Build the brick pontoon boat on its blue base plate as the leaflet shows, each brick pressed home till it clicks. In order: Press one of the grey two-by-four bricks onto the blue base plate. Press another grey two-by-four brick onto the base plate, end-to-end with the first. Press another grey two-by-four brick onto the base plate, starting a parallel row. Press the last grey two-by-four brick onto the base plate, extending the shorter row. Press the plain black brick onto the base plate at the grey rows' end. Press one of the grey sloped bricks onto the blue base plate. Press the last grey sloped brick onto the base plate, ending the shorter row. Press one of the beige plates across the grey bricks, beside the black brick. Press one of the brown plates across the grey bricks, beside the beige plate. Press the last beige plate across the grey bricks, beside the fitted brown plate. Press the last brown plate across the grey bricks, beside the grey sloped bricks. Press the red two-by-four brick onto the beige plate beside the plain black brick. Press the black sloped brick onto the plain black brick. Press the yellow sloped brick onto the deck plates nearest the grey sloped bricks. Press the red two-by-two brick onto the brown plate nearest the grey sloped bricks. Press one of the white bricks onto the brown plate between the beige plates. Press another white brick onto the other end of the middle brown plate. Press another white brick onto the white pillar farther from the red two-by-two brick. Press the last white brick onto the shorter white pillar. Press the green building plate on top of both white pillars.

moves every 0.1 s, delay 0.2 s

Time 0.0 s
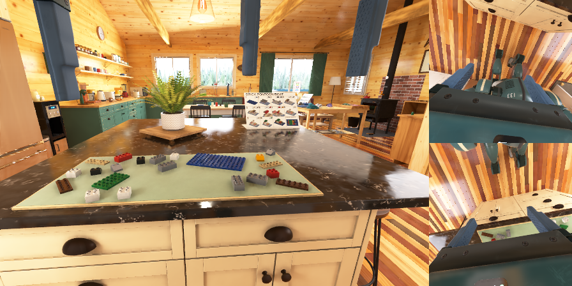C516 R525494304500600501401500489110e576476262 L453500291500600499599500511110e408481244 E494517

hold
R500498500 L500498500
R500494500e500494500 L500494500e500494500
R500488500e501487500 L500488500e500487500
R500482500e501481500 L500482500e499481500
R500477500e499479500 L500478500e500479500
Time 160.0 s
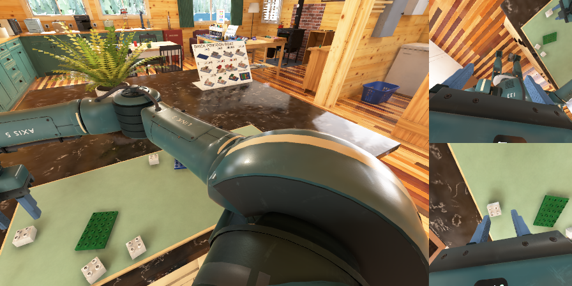C535 R392594312500600500590500544046e465539335 L421492222501600500544500590110e437474159 E436535

R498507500
R500503500
hold
hold
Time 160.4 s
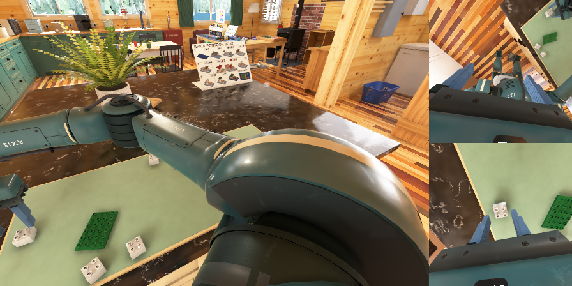C535 R389598311500600500590500545046e461541331 L421492222501600500544500590110e437474159 E436535

R500500501
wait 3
R500506500
R500512500
R500514500
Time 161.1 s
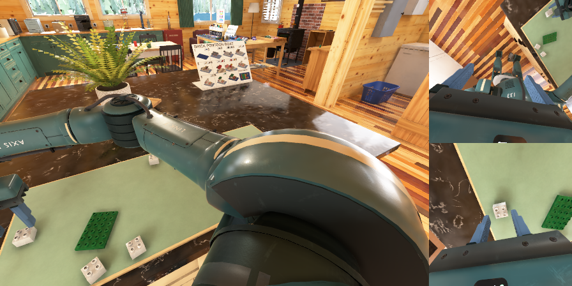C535 R389598311500600500590500545046e462541331 L421492222501600500544500590110e437474159 E436535

R500512500
R500509500
R500507500500500500460
R500505500500500501460
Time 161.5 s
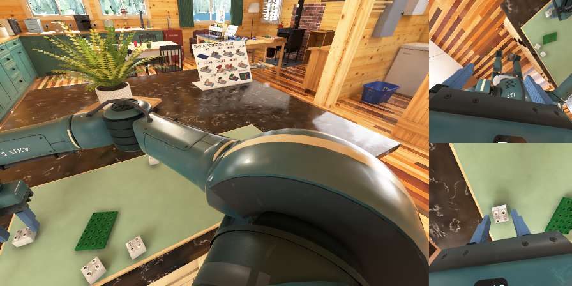C535 R389603311500600500590500544046e461543331 L421492222501600500544500590110e437474159 E436535

R500504500500500501460
R500502500500500500466
hold
hold
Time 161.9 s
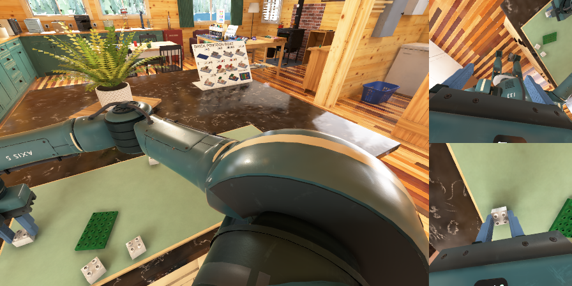C535 R389605311499600500590501545031e462545331 L421492222501600500544500590110e437474159 E436535

R500493500500498500500
R502483502500496500500
R507471507500493500500
R514465513500490500500
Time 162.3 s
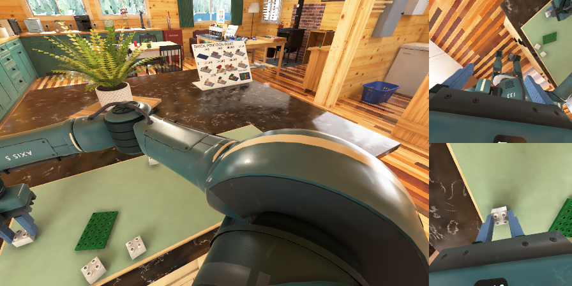C535 R389604311499600500589501546031e462544331 L421492222501600500544500590110e437474159 E436535

R523468522500487500500
R532475530500486499500
R537483534500486499500
R539489536500486500500
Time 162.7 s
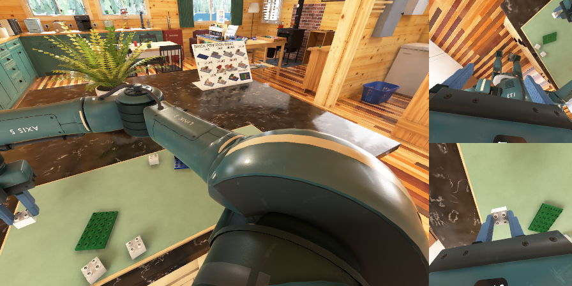C535 R395591316499600501582501558031e468538338 L421492222501600500544500590110e437474159 E436535

R540495537500486500500
R541498537500486499500
R540500536500486499500
R540500537500486499500
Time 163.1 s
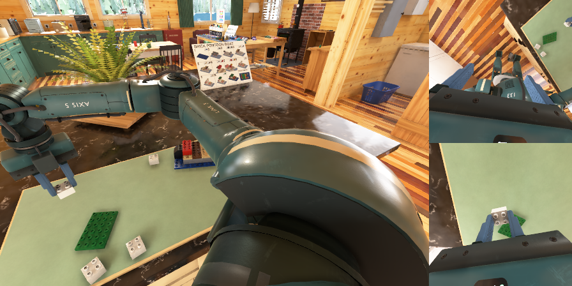C535 R411586332498600501568501574031e485536351 L421492222501600500544500590110e437474159 E436535

R541501537500486500500
R540500536500486500500e543500510
R541500537500486499500e542498507
R541500538500485499500
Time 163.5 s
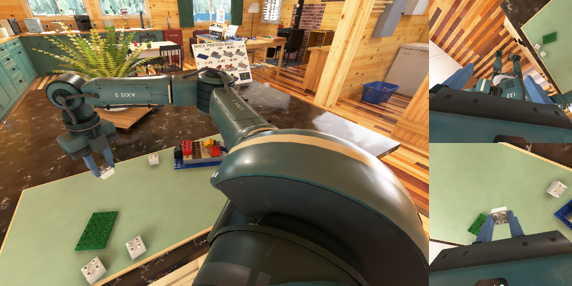C535 R428586347499600500551500586031e503537358 L421492222501600500544500590110e437474159 E436535

R540501537500485500500
R540500537500486500500
R540500536500486499500
R540500536500486499500
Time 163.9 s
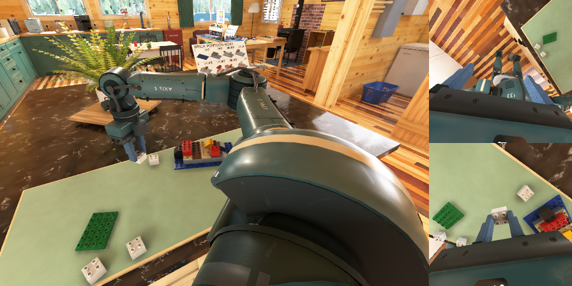C535 R446587363499600500531501595031e522538360 L421493222501600500544500590110e437474159 E436535

R540501537500486500500
R541501537500486500500
R539502536501486500500
R537502533501486500500
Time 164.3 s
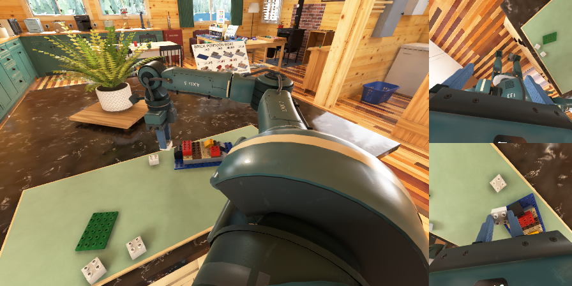C535 R460587377499600499513501599031e536539359 L421493222501600500544500590110e437474159 E436535

R532504529500488499500
R525506523500491499500
R515507514500494500500
R507508507
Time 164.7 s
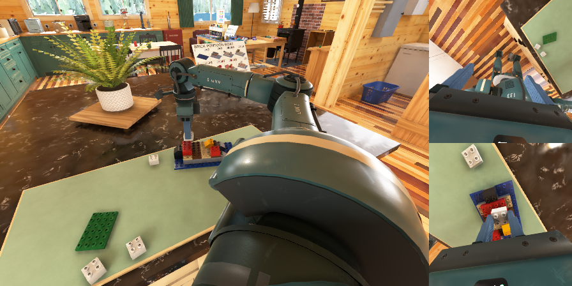C535 R478588393499600499491500600031e544539357 L421493222501600500544500590110e437474159 E436535

R503506502
hold
hold
hold
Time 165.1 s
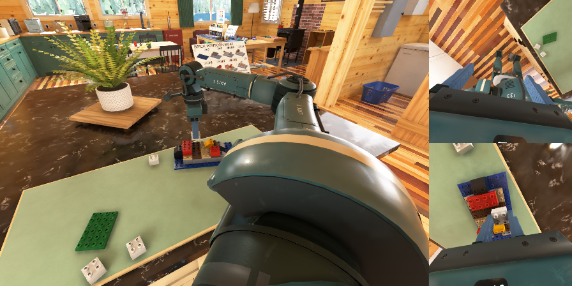C535 R482591397499600499486500599031e546540356 L421493222501600500544500590110e437474159 E436535

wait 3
R499503500
R499506500
R499509500
R500510500
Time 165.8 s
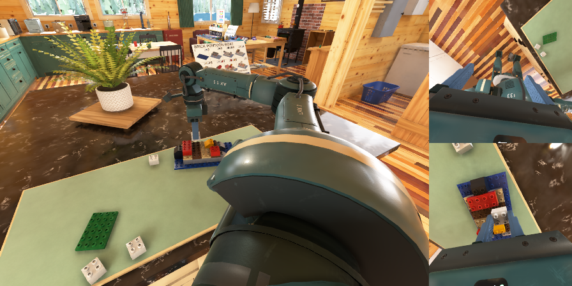C535 R482592397499600499486500599031e546540356 L421493222501600500544500590110e437474159 E436535

R500508500
R501506499
R500506499
R500506500
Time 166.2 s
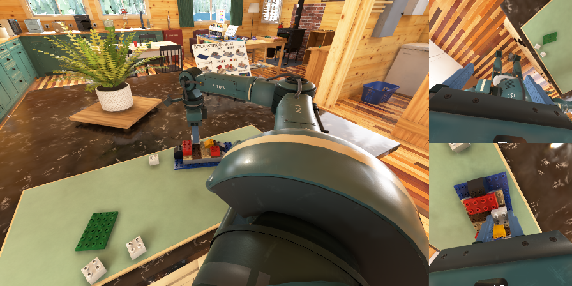C535 R482595397499600499486500599031e546540356 L421493222501600500544500590110e437474159 E436535

R498504501
R498502501
R499502500
R501502499
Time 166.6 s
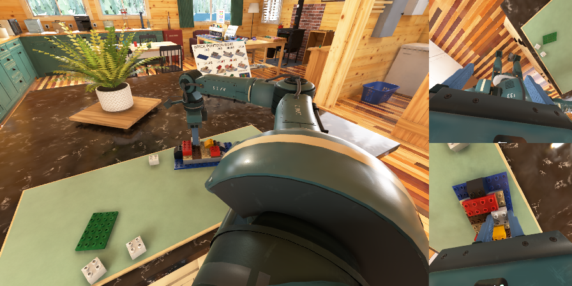C535 R482597397499600499486500599031e546540357 L421493222501600500544500590110e437474159 E436535

R501505499
R501509500
R500512500
R500513500
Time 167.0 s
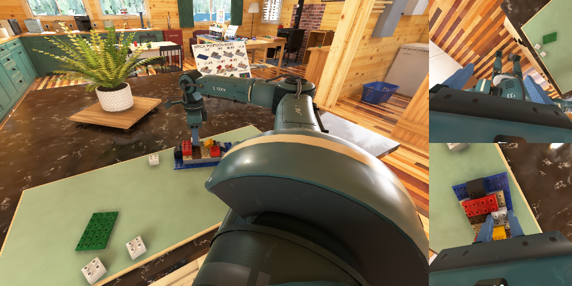C535 R482598397498600500486500599031e546540357 L421493222501600500544500590110e437474159 E436535

R501513500
hold
hold
R501507500499499499500
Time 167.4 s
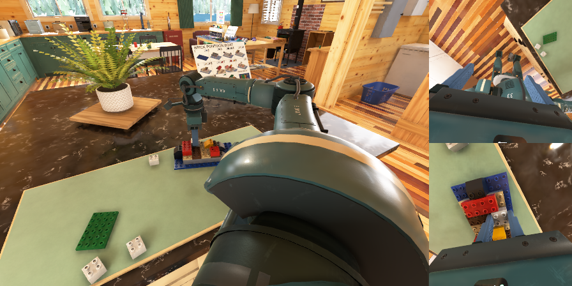C534 R482598398498600500486499599031e545541357 L421493222501600500544500590110e436474159 E436535

R501502500499499499510
R501501500
hold
hold
R499498499
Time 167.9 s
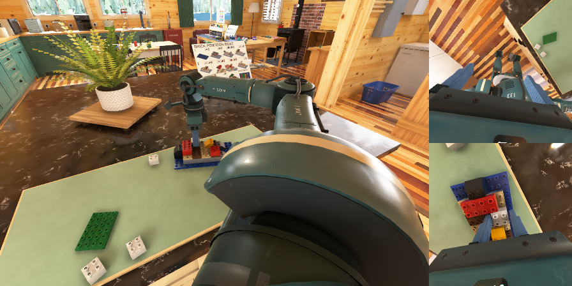C535 R482599397499600500486500599041e546540356 L421493222501600500544500590110e437474159 E436535

R499492500
R499486499
R496486490500498500500
R492490480500496500505
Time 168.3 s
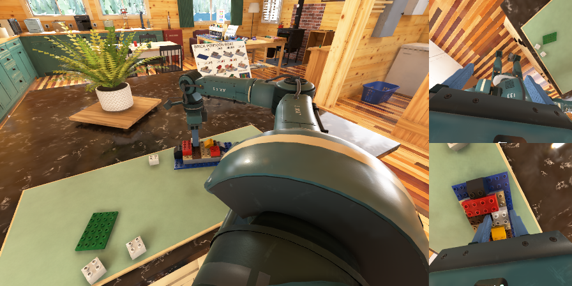C535 R482597397499600500485500599041e546540356 L421493222501600500544500590110e437474159 E436535

R486494468500494500500
R482496460500492500500
R481498454500491500500
R480499451500490500500
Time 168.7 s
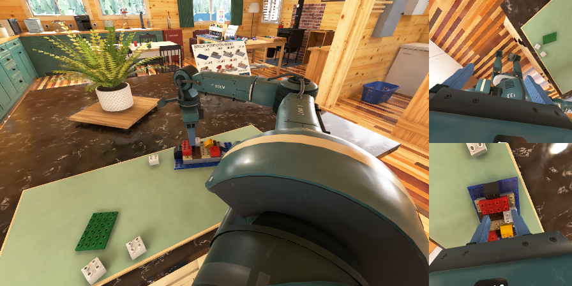C535 R479593389499600500480500598046e547540356 L421493222501600500544500590110e437474159 E436535

R480500451499490500500
R479500450499490500500
R479500451500491500500e483497505 Le500500501
R478500451500490500500e479496506
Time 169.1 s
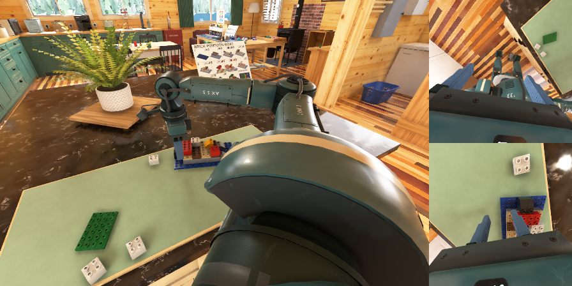C535 R471592371499600500468499595046e545540357 L421493222501600500544500590110e437474159 E436535

R479500452499490500500e475497505
R480501451499490500500e471498505
R479500451500491500500
R479500451500491500500
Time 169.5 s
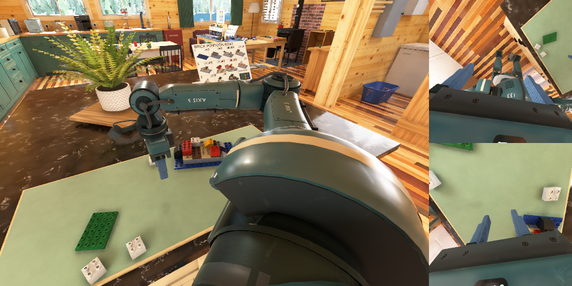C535 R462592348499600500453500588046e537539359 L421493222501600500544500590110e437474159 E436535

R479500451499490500500
R479500450499490500500
R480501450499490500500
R480502451499490500500e452496492
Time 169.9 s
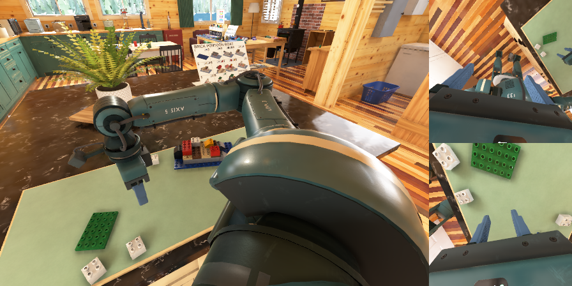C535 R453592327500600500441499581046e521539360 L421493222501600500544500590110e437474159 E436535

R480504453500491500500
R481506456500492500500
R485509463499492500500
R489511472499494501500
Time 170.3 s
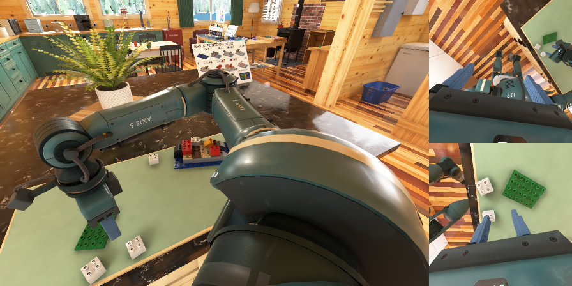C535 R445592306500600501430500571046e500537357 L421492222501600500544500590110e437474159 E436535

R494512484500496501500
R497511493
R499507499
hold
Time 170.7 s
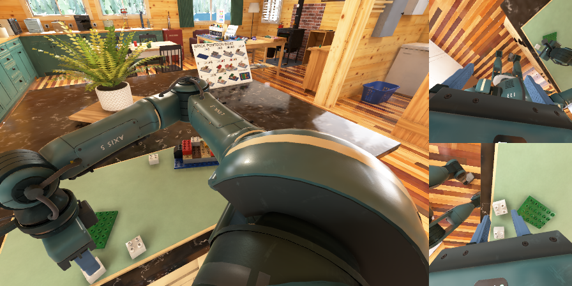C535 R440596294500600500424500565046e487539352 L421492222501600500544500590110e437474159 E436535

hold
R500500500
hold
hold
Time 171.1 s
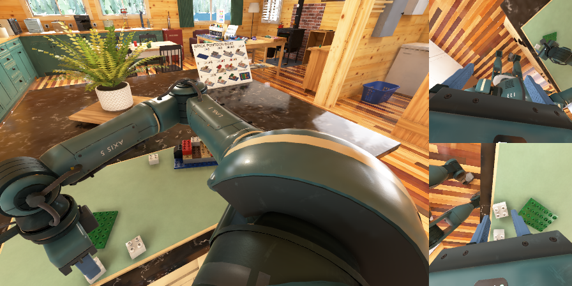C535 R440598293500600501424499565046e487540352 L421492222501600500544500590110e437474159 E436535

R499506500500499500500
R499512500500498500500
R500513500
R500511500500499500500
R500509500
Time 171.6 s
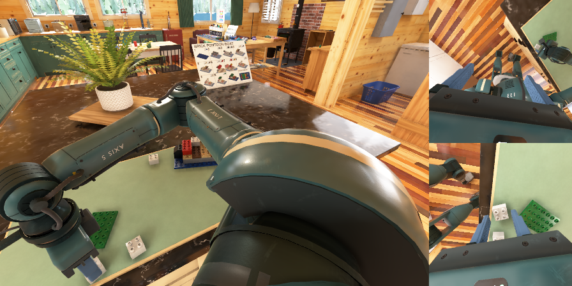C535 R439601293500600501423499563046e486541352 L421492222501600500544500590110e437474159 E436535

R500507500500500500460
R500505500500500500460
R500504500500500500460
R500502500500500500467
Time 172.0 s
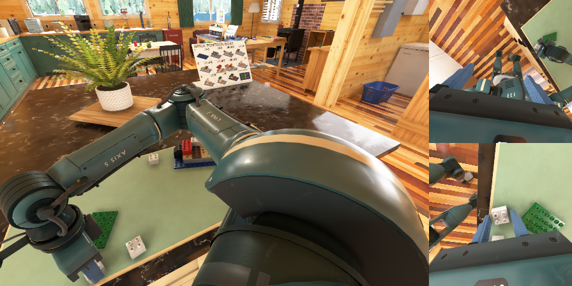C535 R439605293500600501422500563037e486543351 L421492222501600500544500590110e437474159 E436535

R500502500
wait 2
R500494501500501500500
R501484502500503500500
R504473508500505500500
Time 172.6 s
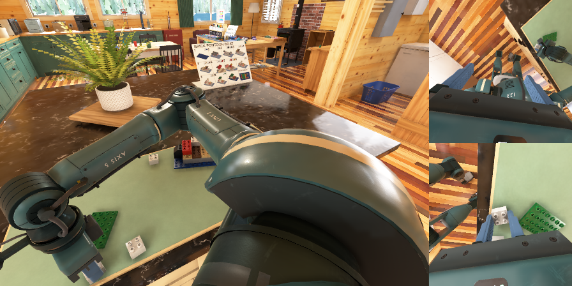C535 R439605293500600501422500563031e486544351 L421492222501600500544500590110e437474159 E436535

R508467515500507500500
R513468526499509500500
R519474536500510500500e542486515
R522482543500510499500
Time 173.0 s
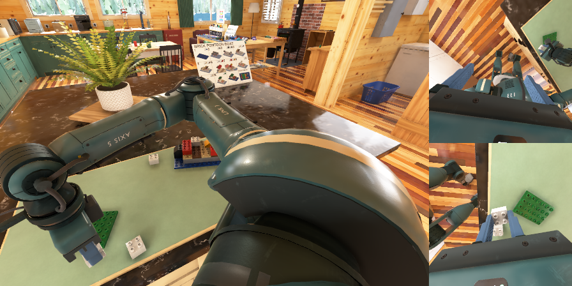C535 R442594298499600500428499569031e490539354 L421492222501600500544500590110e437474159 E436535

R524489545500510499500
R525495547500511499500
R524498547501510500500
R524499547501510500500
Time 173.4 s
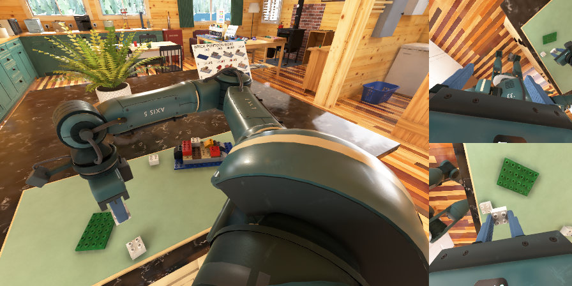C535 R451587316500600499439500580031e510537359 L421493222501600500544500590110e437474159 E436535

R524500546501510500500
R525500547500511499500
R525500547500511499500
R525500547500510500500
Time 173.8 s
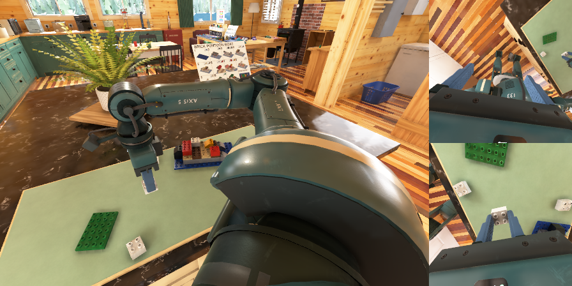C535 R461587336499600500452500588031e531538360 L421493222501600500544500590110e437474159 E436535

R525500547501510500500
R525501546501510500500
R524501546501510500500
R523502545500510500500
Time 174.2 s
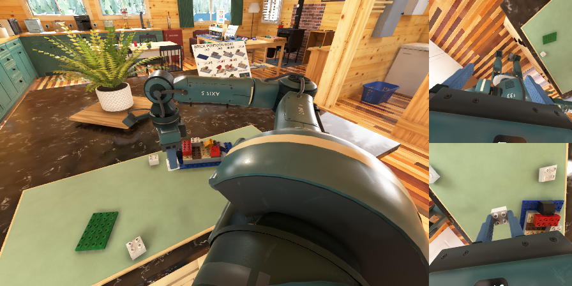C535 R472587356499600499466500594031e546539356 L421493222501600500544500590110e437474159 E436535

R522502542500510500500
R519504536501508499500
R515505528501506499500
R509507517500504500500
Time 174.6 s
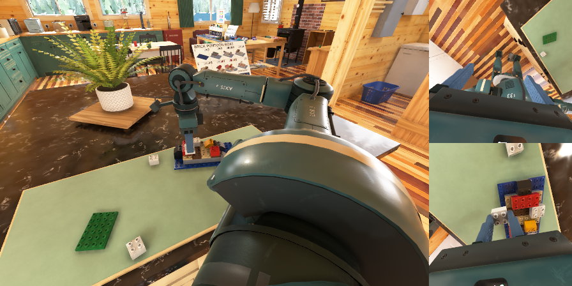C535 R481588375499600499480501598031e553539354 L421493222501600500544500590110e437474159 E436535

R505508508
R502506502501501500500
R500503500
hold
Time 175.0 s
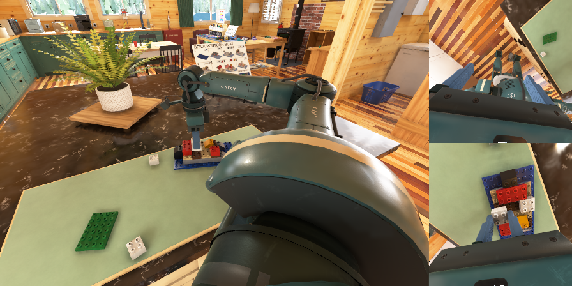C535 R485591381499600499485501599031e555539353 L421493222501600500544500590110e437474159 E436535

hold
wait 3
R499502500
R499506501
R500509501
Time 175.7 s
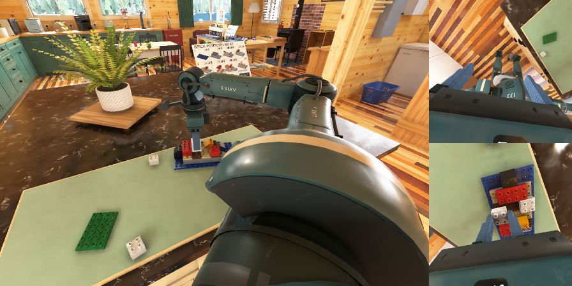C535 R485591381499600500486500599031e555540353 L421493222501600500544500590110e437474159 E436535

R500509500
R500508500
R500507500
R500506500
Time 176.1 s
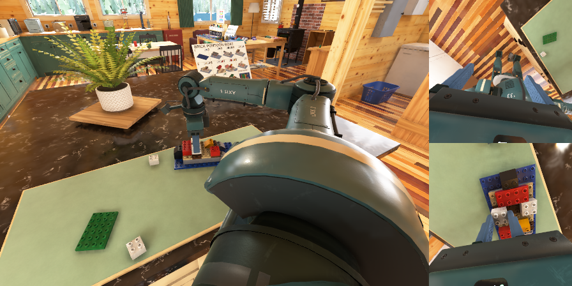C535 R484595381499600500486500599031e555540353 L421493222501600500544500590110e437474159 E436535

R500506500
R499504500
R498501500
R499501499
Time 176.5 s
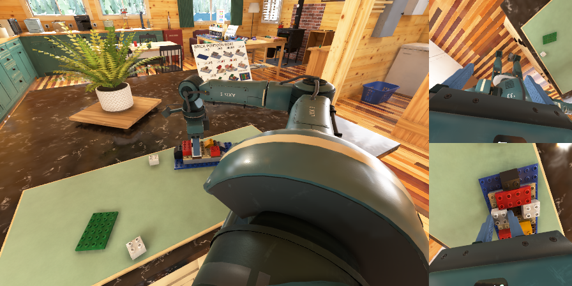C535 R484597381499600500486500599031e555540353 L421493222501600500544500590110e437474159 E436535

R501502498
R501505499
R501509500
R500512500
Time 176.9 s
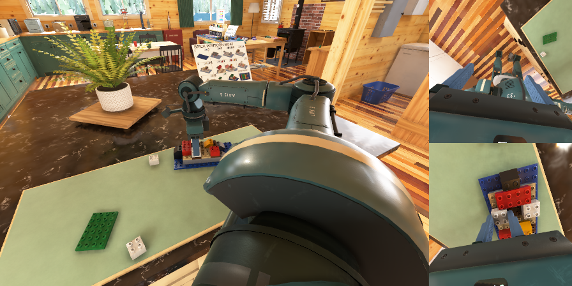C535 R484597381499600500486499599031e555540353 L421493222501600500544500590110e437474159 E436535

R500513500
R501513500
hold
hold
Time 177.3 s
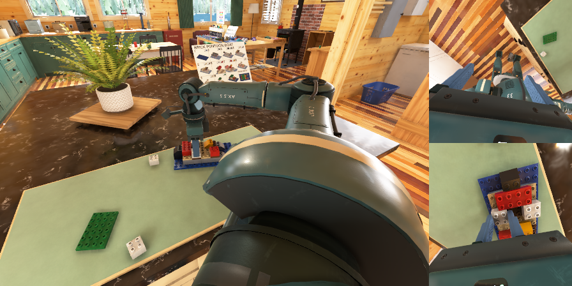C534 R484598382498600501486499599031e554540354 L421493222501600500544500590110e436474159 E436535

R501507500
R501501500499500499510
R501500500499500499509
R500499500499500500500
hold
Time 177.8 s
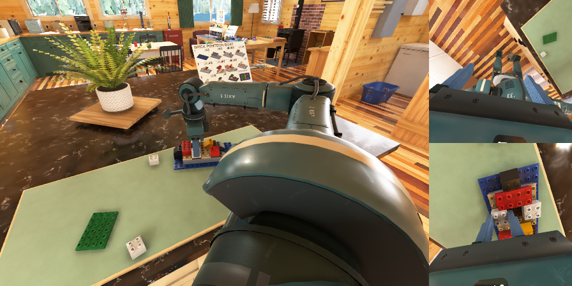C535 R484599381499600500486500599036e555540353 L421493222501600500544500590110e437474159 E436535

R500498500
R499492500
R499486498
R496487489500498500500
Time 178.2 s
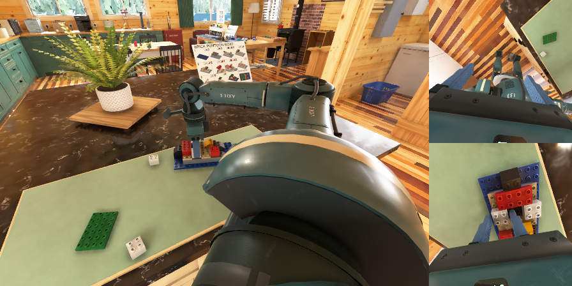C535 R484598381499600499486500599040e554540353 L421493222501600500544500590110e437474159 E436535

R492491478500495500506
R487494466500493500500
R484496456500492500500
R482498451500491500500
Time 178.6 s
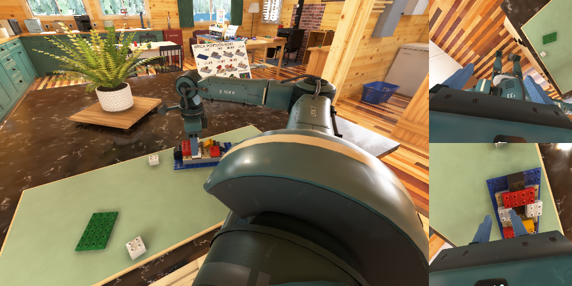C535 R483594378499600499484500599040e555540353 L421493222501600500544500590110e437474159 E436535

R481500449500490500500
R481500449500490500500
R481500449499490500500
R481500449499491500500
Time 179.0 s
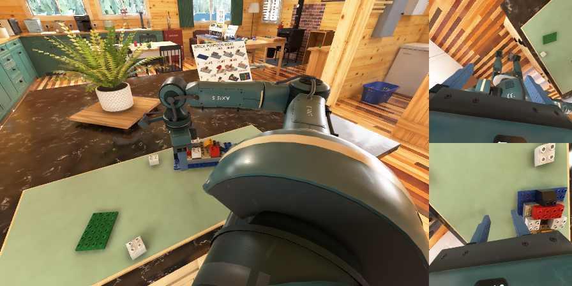C535 R475592357499600500470500595046e551540354 L421493222501600500544500590110e437474159 E436535

R481500448499491500500
R481501448500490500500e460501509
R481502449500490500500e456499508
R482504450499491500500
